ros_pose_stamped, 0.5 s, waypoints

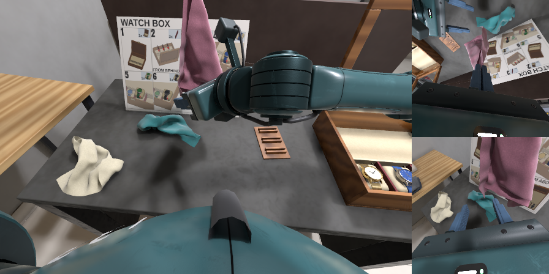R 412 69 206, 59 61 -53, 72 -69 1, 54. L 489 82 388, 21 -12 -97, 63 77 4, 2. Base. Head 6 49. Camera 107 8 429, 66 7 -75, 10 -100 0
right_pose: {position: {x: 0.4124, y: 0.0687, z: 0.2060}, orientation: {x: -0.804, y: -0.344, z: -0.448, w: 0.188}}
right_gripper: {position: 0.0539}
left_pose: {position: {x: 0.4888, y: 0.0817, z: 0.3884}, orientation: {x: 0.337, y: 0.933, z: -0.020, w: 0.120}}
left_gripper: {position: 0.0017}
base: {forward: 0.0000, left: 0.0000, turn_left: 0.000}
head: {pan: 0.100, tilt: 0.851}

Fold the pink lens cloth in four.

right_pose: {position: {x: 0.4211, y: 0.0752, z: 0.1995}, orientation: {x: -0.804, y: -0.344, z: -0.448, w: 0.188}}
right_gripper: {position: 0.0450}
left_pose: {position: {x: 0.4888, y: 0.0817, z: 0.3884}, orientation: {x: 0.337, y: 0.934, z: -0.020, w: 0.120}}
left_gripper: {position: 0.0000}
base: {forward: 0.0000, left: -0.0001, turn_left: 0.000}
head: {pan: 0.101, tilt: 0.851}
